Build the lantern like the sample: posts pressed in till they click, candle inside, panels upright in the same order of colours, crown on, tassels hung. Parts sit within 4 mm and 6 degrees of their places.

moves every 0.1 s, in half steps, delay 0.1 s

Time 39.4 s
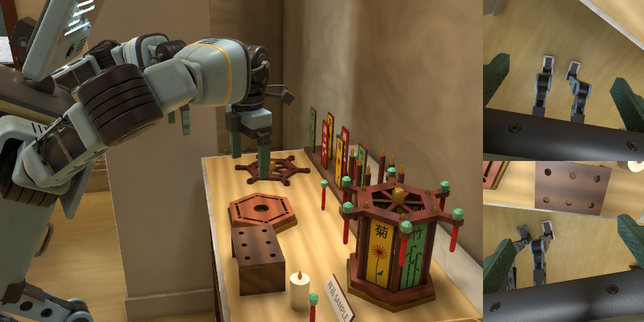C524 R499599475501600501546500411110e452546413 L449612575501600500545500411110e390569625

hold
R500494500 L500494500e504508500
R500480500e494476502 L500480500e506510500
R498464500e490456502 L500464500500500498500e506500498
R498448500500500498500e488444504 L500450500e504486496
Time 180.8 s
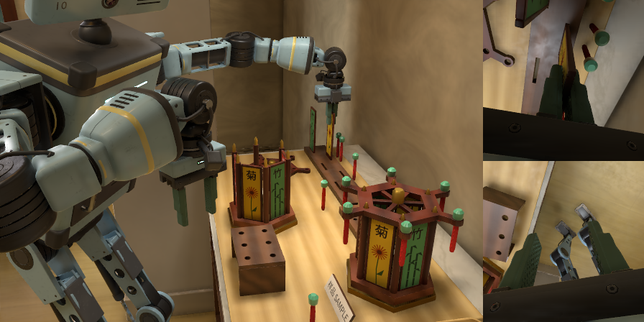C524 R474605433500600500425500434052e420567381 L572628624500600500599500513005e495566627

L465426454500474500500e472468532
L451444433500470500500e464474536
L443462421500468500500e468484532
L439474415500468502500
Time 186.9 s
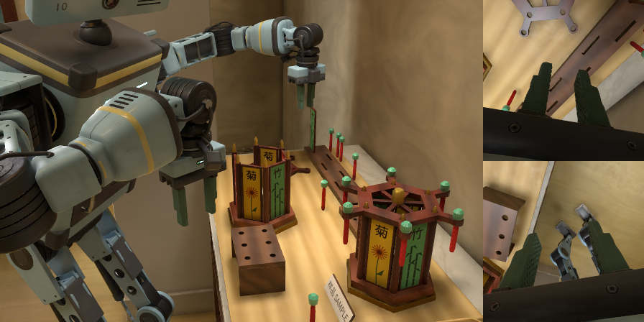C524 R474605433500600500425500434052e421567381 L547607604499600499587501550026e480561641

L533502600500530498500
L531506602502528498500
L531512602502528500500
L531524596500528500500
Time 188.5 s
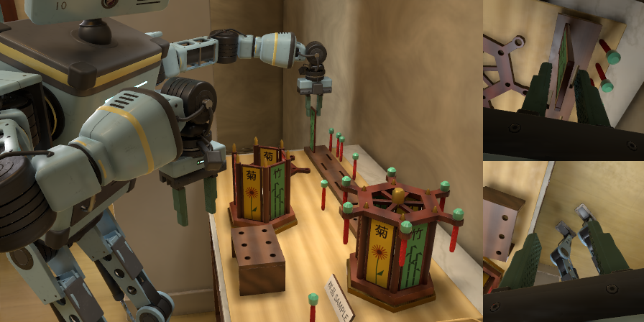C524 R474605434500600500425500434052e420567381 L560630642500600500599500512026e482565640

hold
hold
L500500500500500500474
L500500500
Le504490498
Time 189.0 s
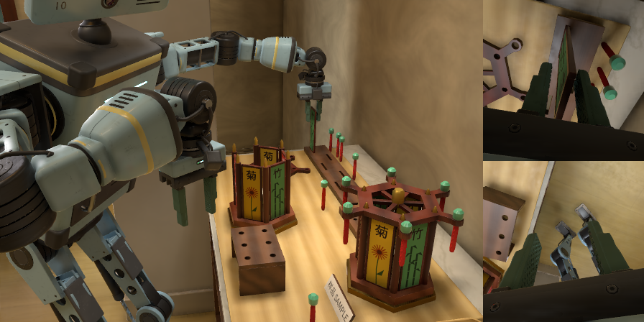C524 R474605433500600500425500434052e420567381 L560633642500600500599500512025e483567639

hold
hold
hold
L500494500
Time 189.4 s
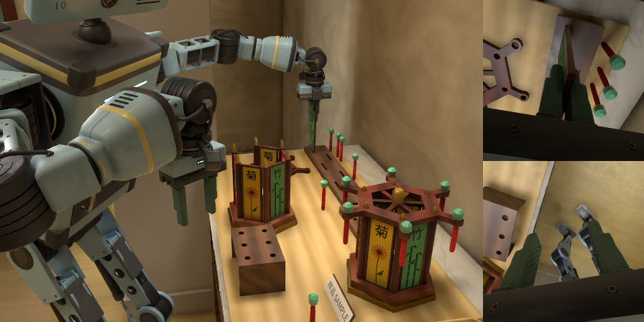C524 R474605433500600500425500434052e420567381 L560633642500600500599500512005e483565639

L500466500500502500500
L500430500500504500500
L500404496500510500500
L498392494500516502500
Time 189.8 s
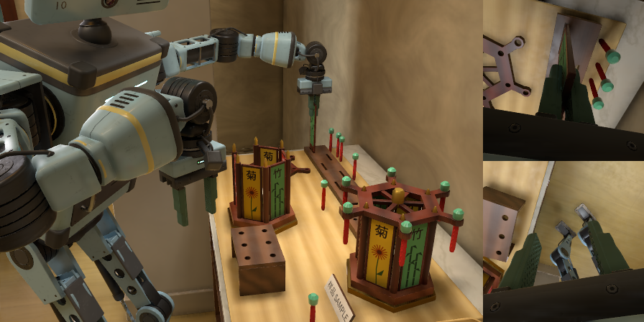C524 R474605433500600500425500434052e420567381 L560625642500600500599500511006e482564640

L496390490500516502500
L496390486500516500500
L494390478500518500500
L490392472500518500500
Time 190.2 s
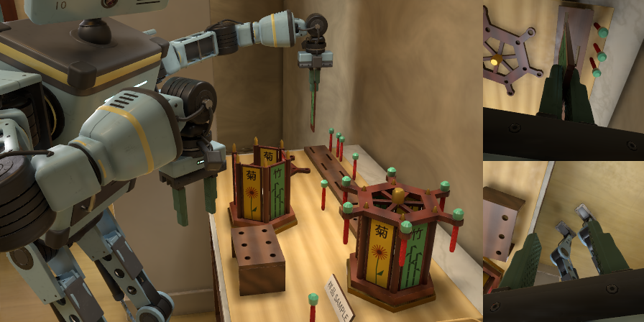C524 R474605433500600500425500434052e420567381 L559602640500600500600500499005e482558640

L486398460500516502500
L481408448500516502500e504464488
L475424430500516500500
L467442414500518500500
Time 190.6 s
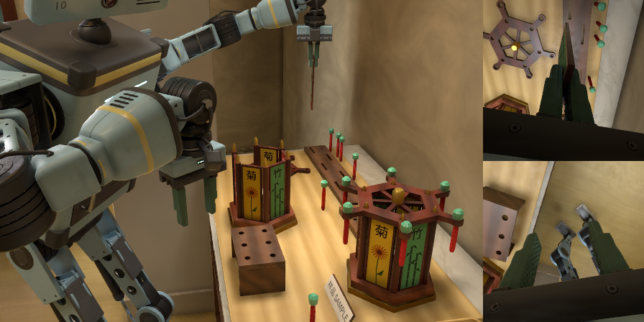C524 R474605433500600500425500434052e420567381 L556580632500600500599500487005e483552637

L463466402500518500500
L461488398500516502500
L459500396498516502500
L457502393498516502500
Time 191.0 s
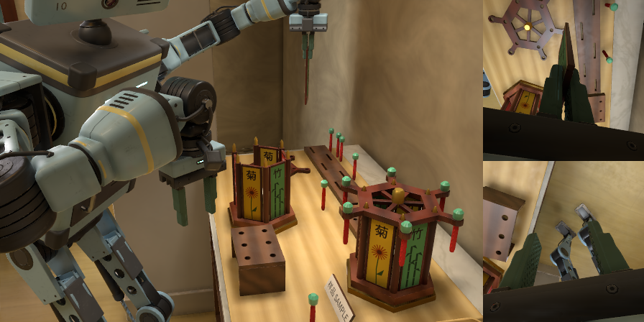C524 R474605433500600500425500434052e421567381 L548571612500600501597500474005e482550638

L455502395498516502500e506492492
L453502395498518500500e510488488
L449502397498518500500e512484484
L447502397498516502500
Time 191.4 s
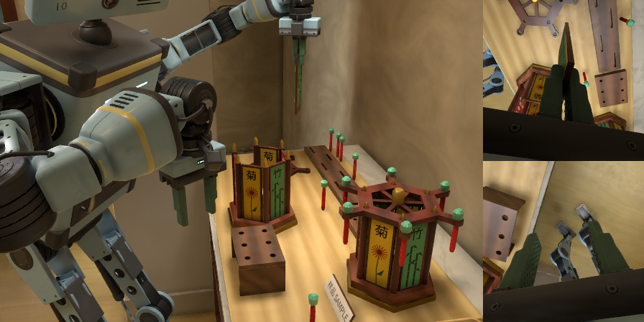C524 R474605433500600500425500434052e421567381 L538571590501600501593500462005e484548636

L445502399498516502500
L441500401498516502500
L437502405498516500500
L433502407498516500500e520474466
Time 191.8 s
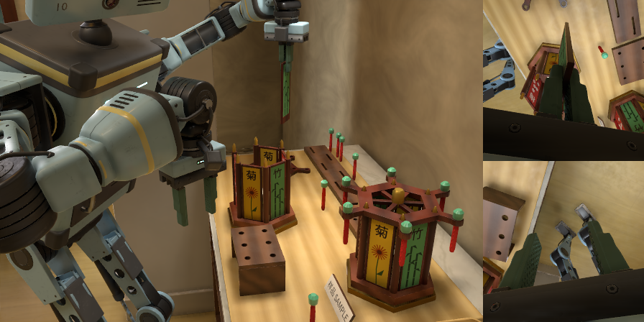C524 R474605433500600500425500434052e421567381 L526572569500600501587500451005e488545631

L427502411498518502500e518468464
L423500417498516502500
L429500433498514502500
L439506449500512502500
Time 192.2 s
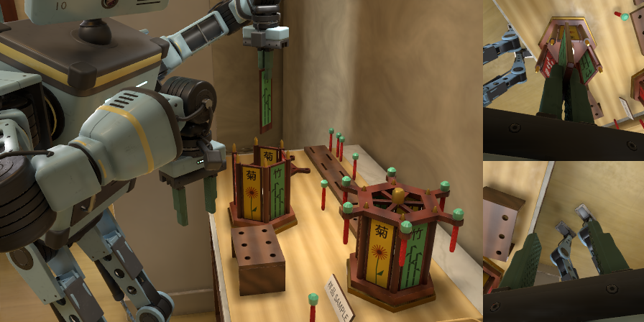C524 R474605433500600500425500434052e421567381 L510572551501600500580500441005e492539623

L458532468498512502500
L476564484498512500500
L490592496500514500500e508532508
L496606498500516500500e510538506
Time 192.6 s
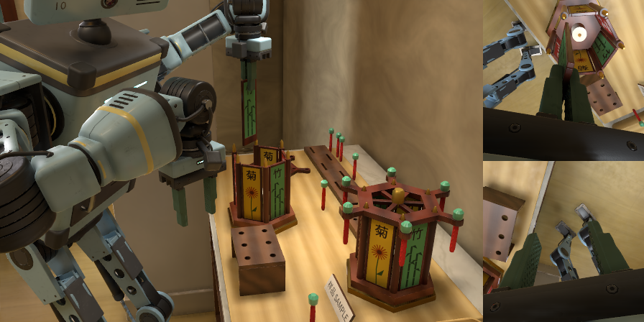C524 R474605433500600500425500434052e420567381 L500579543500600500575500433005e495539619

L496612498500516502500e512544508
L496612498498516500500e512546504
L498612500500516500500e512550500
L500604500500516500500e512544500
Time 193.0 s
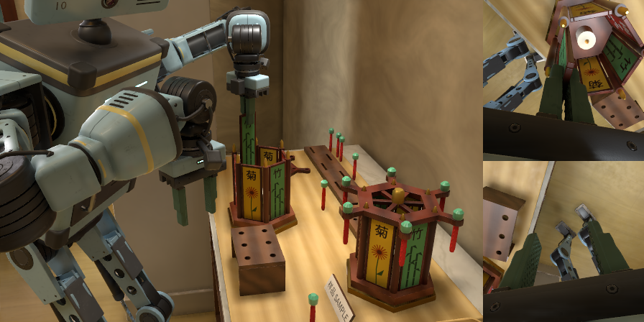C524 R474605433500600500425500434052e421567381 L500602543500600500566500425005e497548620

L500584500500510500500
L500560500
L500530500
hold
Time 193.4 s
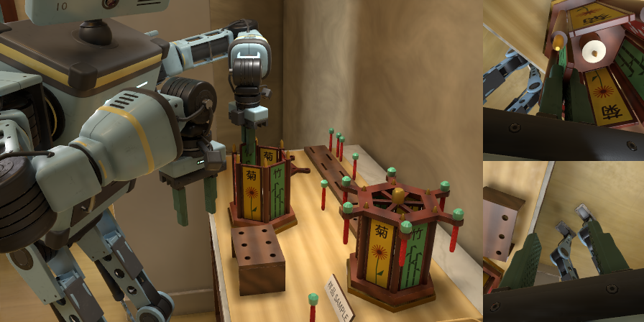C524 R474605433500600500425500434052e421567381 L500621543500600500560500420005e499556619

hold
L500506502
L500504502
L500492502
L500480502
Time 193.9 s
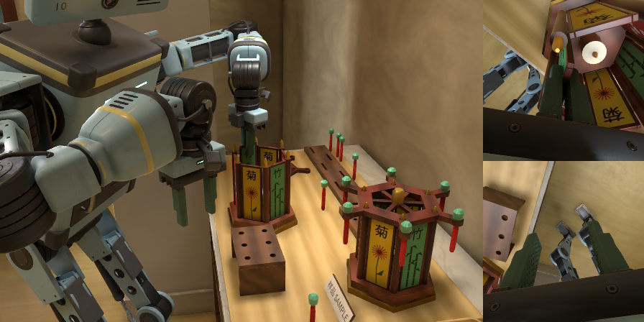C524 R474605433500600500425500434052e421567381 L499621543500600500560500420005e499556620

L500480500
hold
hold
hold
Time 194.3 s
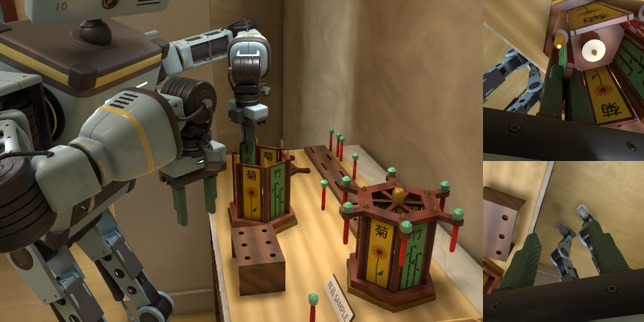C524 R474605433500600500425500434052e421567381 L499618543500600500560500420005e499555620

L494502510498500500500
L488504516
L490508514
L496512506
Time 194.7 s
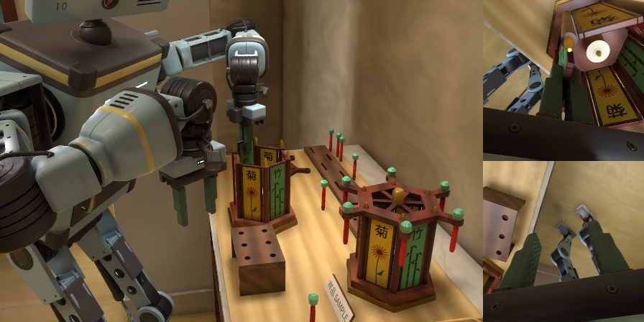C524 R474605434500600500425500434052e421567381 L498619545500600499560499420005e498556622

L500514500
L500516498500502498500
L500524500500506498500
L500530500500508500500
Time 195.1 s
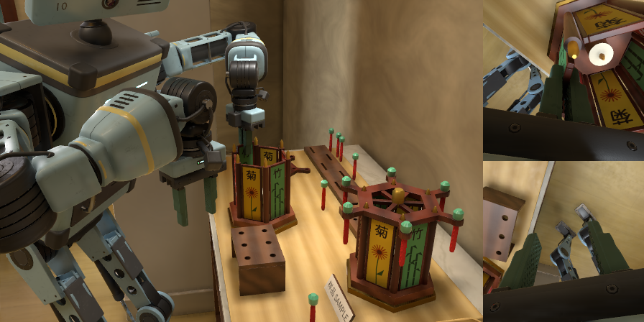C524 R474605433500600500425500434052e421567381 L498622545501600500559499420005e498557623

L500522500
L500510500500504500500
hold
hold
L500504500500502500510
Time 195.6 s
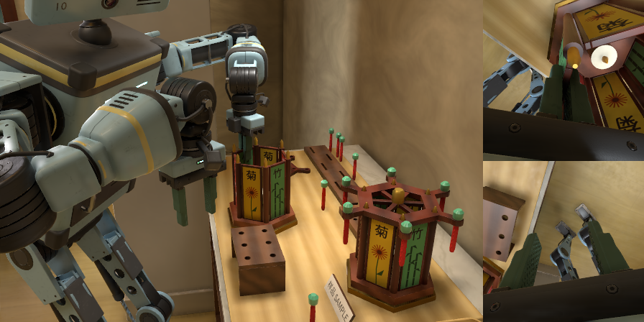C524 R474605433500600500425500434052e421567381 L498625545501600500557499418005e498559622

L500504500500502500505
hold
L500498500
L500488500
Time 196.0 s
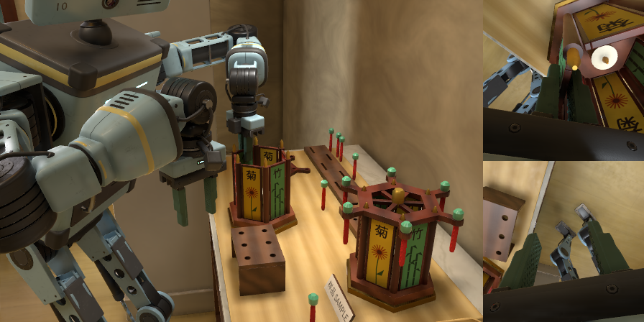C524 R474605433500600500425500434052e421567381 L498626545501600500557499418010e498559622

L500470500e496480504
L500452500e494472504
L502436500e492470506
L502428500500500500516e492470502
